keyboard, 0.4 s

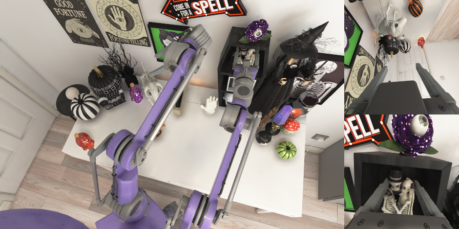R 225 761 641, 22 9 97, 97 0 -22, 66. L -151 717 566, -72 67 16, -21 0 -98, 80. Camera 1213, -10 90 43, 99 11 0

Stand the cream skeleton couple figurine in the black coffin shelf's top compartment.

R> d2 f7 w4 x9
